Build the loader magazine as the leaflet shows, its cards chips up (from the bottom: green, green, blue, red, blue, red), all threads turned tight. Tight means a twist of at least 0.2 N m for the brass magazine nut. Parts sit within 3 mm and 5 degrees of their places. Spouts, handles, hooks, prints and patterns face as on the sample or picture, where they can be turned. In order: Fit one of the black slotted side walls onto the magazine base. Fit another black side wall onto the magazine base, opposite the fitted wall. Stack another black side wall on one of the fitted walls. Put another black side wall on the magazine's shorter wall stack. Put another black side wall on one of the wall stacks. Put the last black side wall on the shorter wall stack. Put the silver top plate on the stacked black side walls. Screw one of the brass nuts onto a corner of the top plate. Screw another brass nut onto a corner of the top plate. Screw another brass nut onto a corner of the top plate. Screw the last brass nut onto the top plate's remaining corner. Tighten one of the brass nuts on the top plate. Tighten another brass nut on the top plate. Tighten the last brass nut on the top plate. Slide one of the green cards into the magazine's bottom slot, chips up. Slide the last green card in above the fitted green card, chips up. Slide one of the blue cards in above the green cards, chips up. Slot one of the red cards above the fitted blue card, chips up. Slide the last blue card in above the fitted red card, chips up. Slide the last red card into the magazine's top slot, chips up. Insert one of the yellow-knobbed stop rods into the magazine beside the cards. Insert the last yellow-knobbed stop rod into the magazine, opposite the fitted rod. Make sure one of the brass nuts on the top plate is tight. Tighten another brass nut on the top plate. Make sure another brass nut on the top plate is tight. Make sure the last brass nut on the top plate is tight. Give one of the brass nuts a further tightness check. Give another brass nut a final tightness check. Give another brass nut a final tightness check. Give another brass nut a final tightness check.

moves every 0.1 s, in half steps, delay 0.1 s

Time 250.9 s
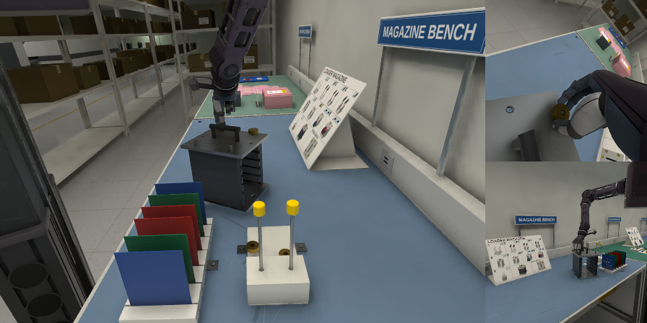C525 R483559435500600500494500600021t512521604i520555605m505555605r492536547l482535543e510463379

R497500500500624500500t502511498e480616436
R498500499497620500500t503513497
R496500499498602499500t503513497i500495499m500496499
R496500502500588500500m500495498e469558524
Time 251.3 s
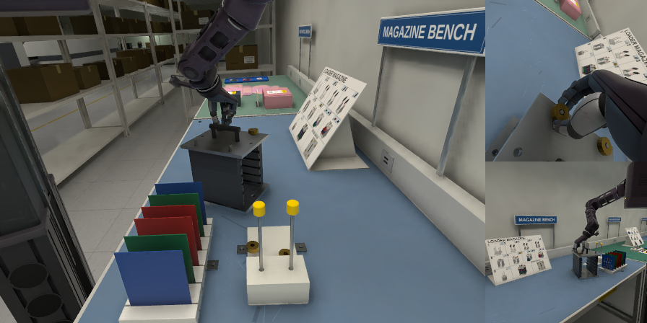C525 R483559435500600499564500577020t512523604i520556605m506555605r492536547l482535543e506482372

R492502504500580500500i499493498e484490591
R493502505500580500500t503512497m499494498e484420662
R497500503500580497500e470396681
R500498503500580497500e456420646
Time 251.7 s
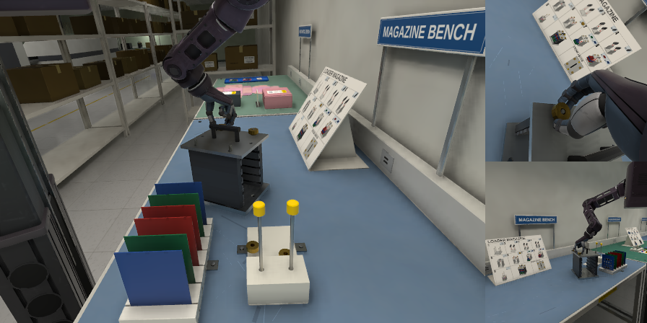C525 R482559435499600500594501535019t511523604i520556605m505556605r492536547l482535543e502473395

R499498502500576497500e454456598
R499498502501566498500e463474566
R499500502500546500500
hold
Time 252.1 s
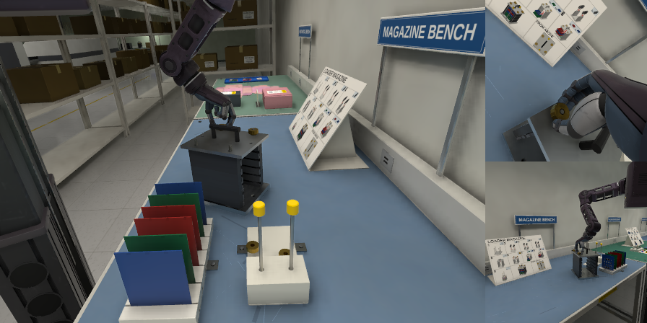C525 R482559435501600500600499493020t512523604i520556605m505555605r492536547l482535543e495467408

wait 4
R500500503
R500502503
hold
hold
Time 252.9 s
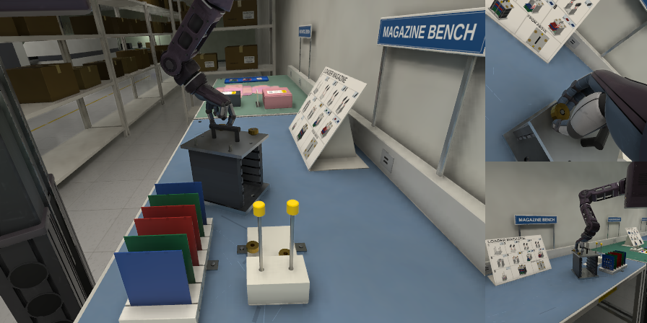C525 R483559435500600500600500491020t511522604i519556605m505555605r492536547l482535543e495468408

Rt503510498i499495499m500496499
Rt501504499i500498499m500498499
Rt500499500i500501500m500501500
Rt500497500i500503500m500503500
Rt500496500i500505500m500505500
Rt501496500i500505500m500506500r500500501l500499501
Ri500503500r500498505l500498504
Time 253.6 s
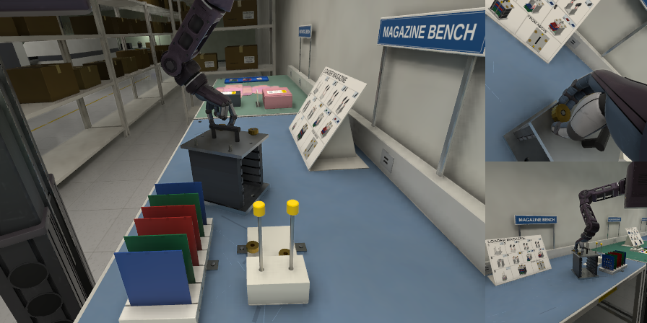C525 R483560435500600500600500491029t511518604i520560605m505560605r492536547l482535543e495468408

Rt501499500r500499504l500499503
R497498500500498500500t501500500r500498504
R497498500500480500500r500498503l501499503
R497500500500454500500r500499503e518502476
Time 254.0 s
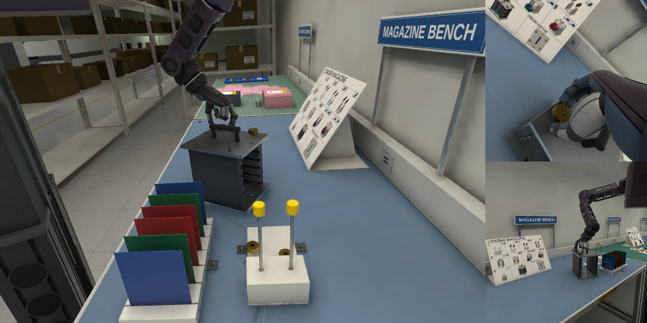C525 R483559435500600500600500494032t512517604i520561605m505562605r492533552l482533547e495467408

R498500499500420500500e536508444
R498500499500394500500l500500501e552516410
R500500497502378501500r500500501l500500501e555512392
R500500500502372501500e553506378
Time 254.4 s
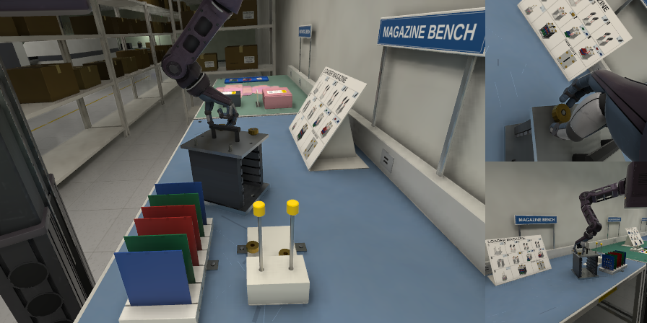C525 R483560435500600499585501553032t512517604i520561605m505562605r492533554l482532549e503469395

R500498500500370500500r500501501l500500501e543502377
R499498502501372498500e533492392
R499498502503370500500
R497498503502370501500
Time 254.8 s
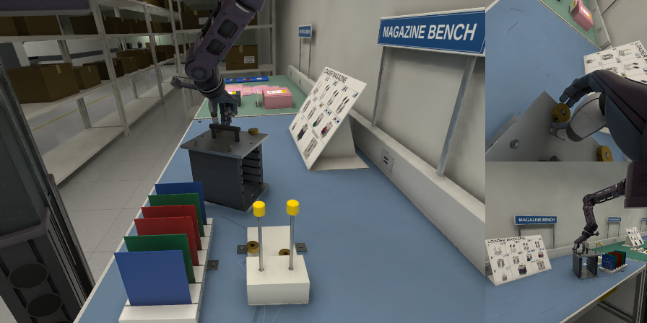C525 R483560435501600500518500598032t512517604i520561605m505562605r492534555l482532550e509468377

R499498502500370500500
R499498502499370502500
R500498500499372502500
R499498502499370502500e485512545
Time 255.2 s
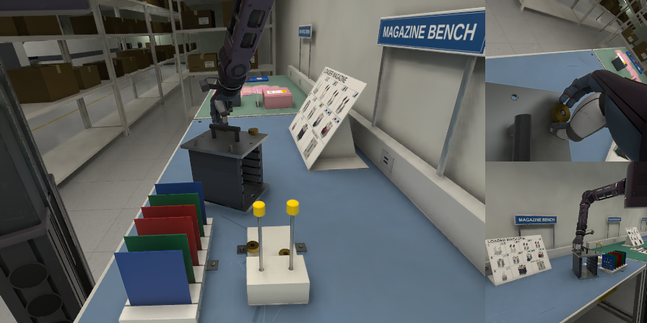C525 R483560435500600500439500579032t512517604i520561605m505562605r492534555l482532550e509462382

R497498503500370500500e481536541
R497500500498372499500e476556535
R497500497498374499500e469564540
R498500496497374500500e461554556
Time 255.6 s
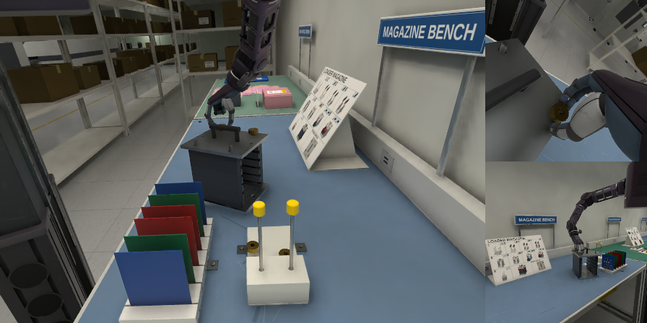C525 R483560436500600501400500507032t512517604i520561605m505562605r492534555l482532550e505470389

R497500497497374500500
R496498502498372499500
R495498503498372499500
R496498502498372499500
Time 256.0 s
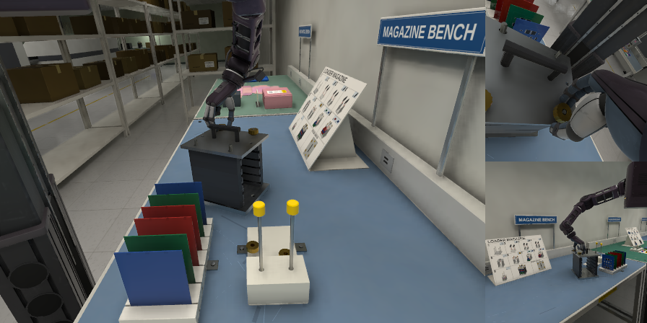C525 R483560435500600501428500431032t512517604i520561605m505562605r492534555l482532550e496474403

R496500499498372499500e457478566
R496500499498372499500
R497498497498372499500
R497498497498374499500e485478524
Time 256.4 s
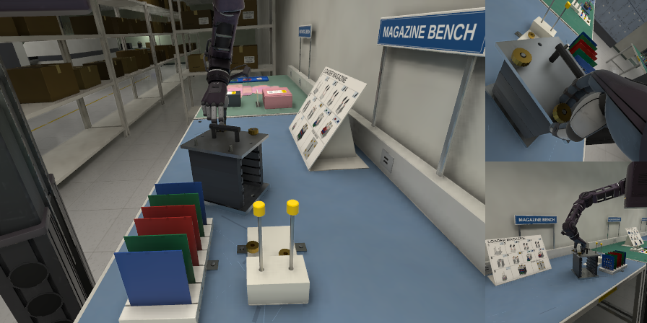C525 R483560435500600500503500400032t512517604i520561605m505562605r492534555l482532550e489470414

R498498499498372499500e496484507
R497500500500376500500e505492497
R497500500500394500500e509494492
R497500500500418500500
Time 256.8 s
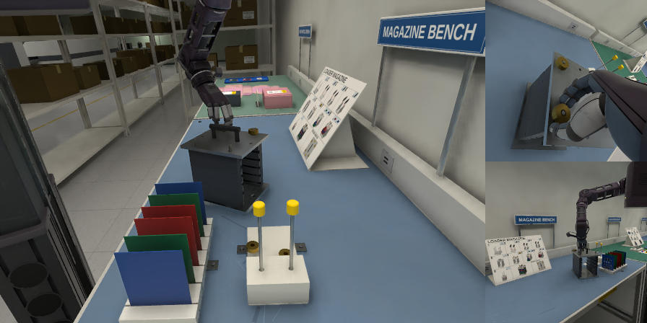C525 R483560435500600500574500433032t512517604i520561605m505562605r492534555l482532550e490468414

R499498502500454500500
R499500502500480500500e504500495
hold
hold
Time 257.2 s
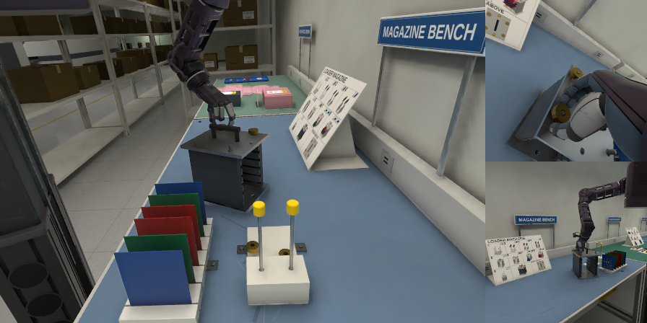C525 R483560435500600500587500450032t512517604i520561605m505562605r492534555l482532550e491467413

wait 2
R498498499
hold
R497498497
hold
R498500499
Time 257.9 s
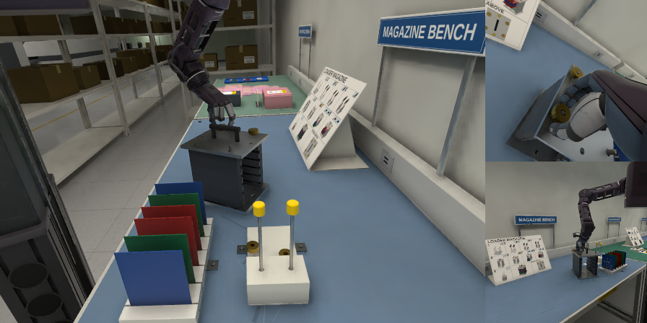C525 R482559435500600500586500450032t512517604i520561605m505562605r492534555l482532550e491467413

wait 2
Rt500505500i500496500m501495500
hold
Rt500505500i500496500m500495500
R499498502501504498500t500499500i500496500m500495500
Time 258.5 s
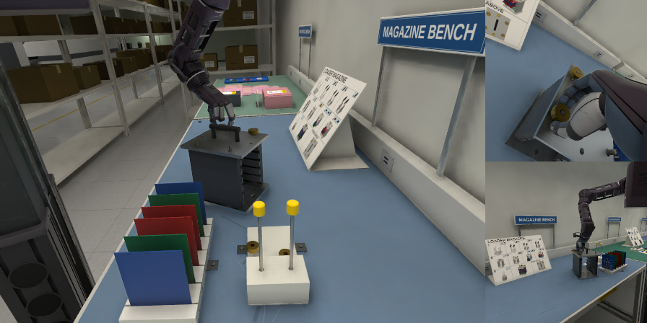C525 R483560435500600500586500450025t513520605i520558605m506558605r492534555l482532550e491467413

R499498502501524498500t500499500i500496500m500495500e495500506
R499500502500550500500i500496500m500494500e491500511
R497500500500584500500t500504499i500500499m500498499e489506509
R496500502500608500500t501510498i500499499m500497498r500500499l500501499e492510504
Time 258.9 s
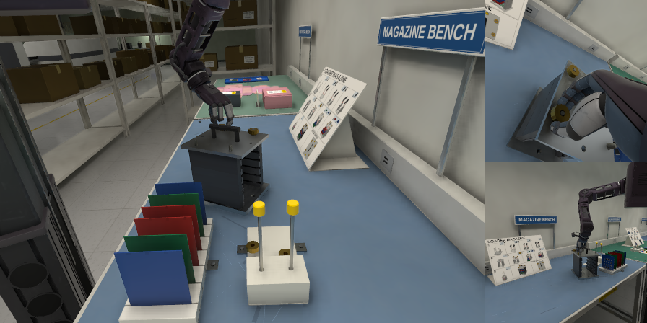C525 R483560435500600500574500433023t512519605i520554605m506554606r492534555l482532550e490467414

R496500502500622500500t501514497i500497499m499495497r500500497l501500498e497514497
R499500502500626500500t502513497i499495499l501500498e505516488
R499498502502628501500i499494499m499493497l501500498
R497498500502626501500r500500498l500500498
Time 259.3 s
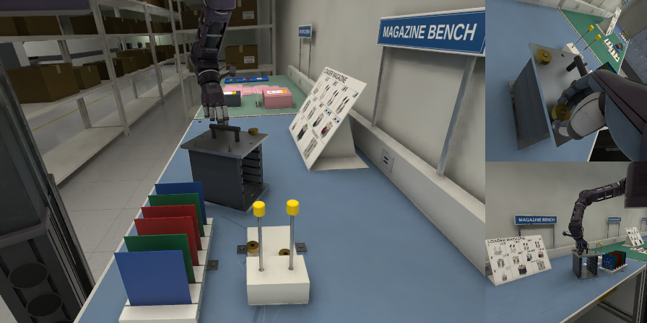C525 R483560435501600500505500400020t511522604i520555605m505555605r492534553l483533548e490471413

R498498499502628501500t502510498r500500498l500500498e538532443
R498500499500626500500r500500498l500500498
R500500500500626500500t502507499i499496499m501495499r500500498l500500498
R499498502501626498500t502509498i499496499m501495498r500500498e546514411
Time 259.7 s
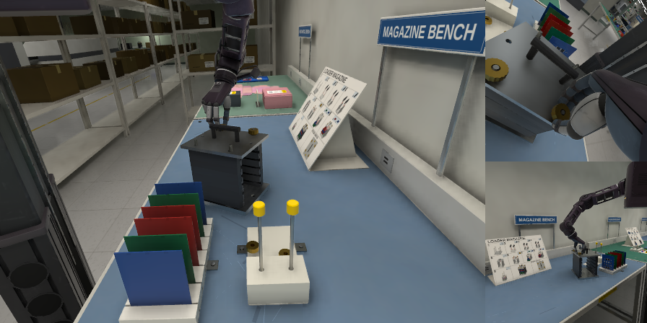C525 R482560435500600500429500429020t512522604i520555605m505554605r492534551l482533546e497475401

R500498500501628498500t502510498i499495499m500494498r500500498l500501498
R500500500500628500500t502511497i499494498m500493497
R500500500502626501500r499501499
R498500499503628500500i499493498r499501499l500501499
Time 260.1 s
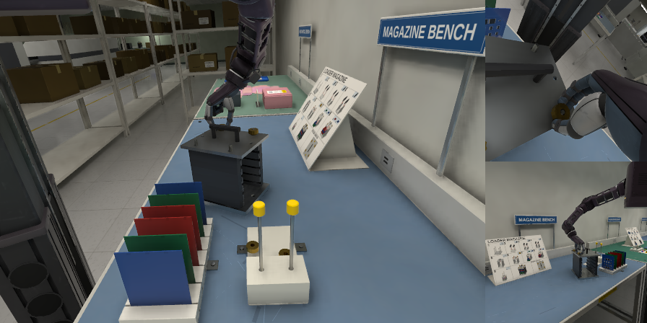C525 R483560435500600499400500505020t512523604i520556605m505555605r492534548l482534543e505476383

R498498499501624498500
R497498500501618498500e524436478
R497498500503590500500
R497498500503558500500r500501499
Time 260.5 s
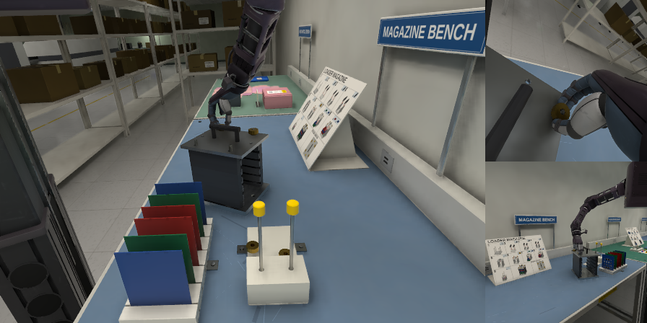C525 R483560435501600499434501575020t512522604i520555605m506555605r491535548l482535543e510467376

R497498500502534501500
R496496502502528501500t502508498i499494498m499494498r500501499e498474527
R497498500500526500500t501507499i499496499m499496499e499482517
R497498500498528499500e499488510
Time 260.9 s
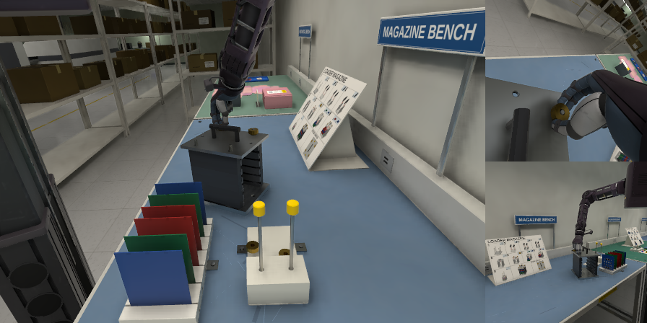C525 R483560435499600501455499589020t513521604i520555605m505554605r491536547l482535543e510461381

R497498500498526499500
R497498500498528499500e501500496
R497498500500528500500
R497498500500554500500e502518479
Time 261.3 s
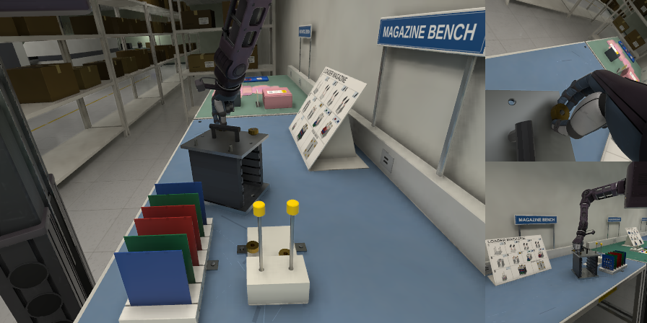C525 R483559435500600500471500596020t513522605i520555605m505554605r491536547l482535543e510461380

R496498502503588500500e499548460
R496498502500616500500e491590440
R497500500500624500500t502510498i499496499e473622436
R498500499497616500500t503512497i499495499
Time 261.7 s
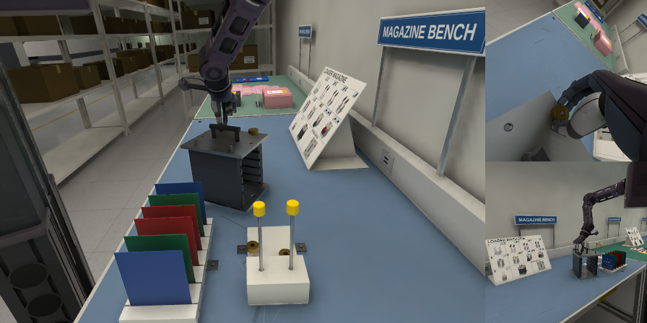C525 R483559435500600501529499596020t512521605i520555605m505554605r491536547l482535543e508475371

R497500497500604500500t503513496m500495498e465584502
R493500502500592500500t502511497i499493498e477530559
R492500504500582500500e489450634
R496500502500574500500e484402675
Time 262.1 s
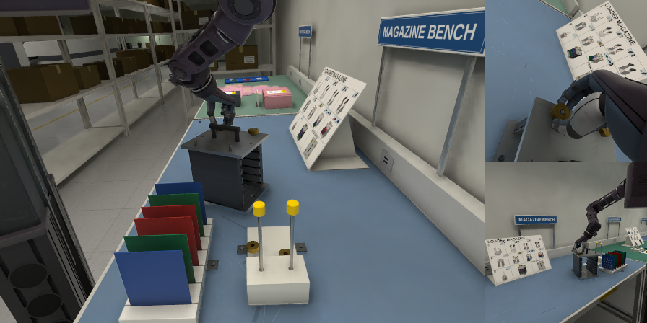C525 R482560435499600500582501558019t513523604i520556605m505555606r491536547l482535543e504482380

R499498502500570497500t502509498m500492497e467408660
R499498502500570497500e458438619
R499498502500568497500e458466585
R499498502500562500500e467478558
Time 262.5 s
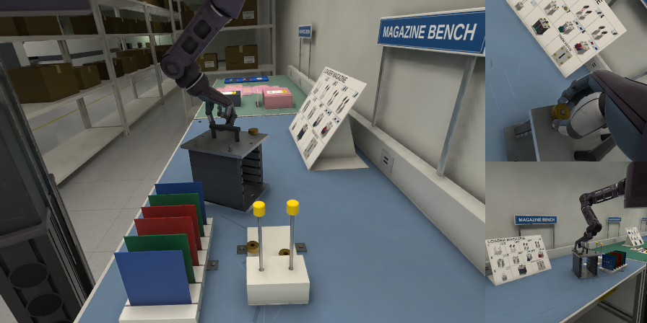C525 R483560435500600500599500516020t512522604i520555605m505555605r491536547l482535543e497469404

R499498502500542500500
Rm500494498
Rt501507498i499495498m500496499
hold
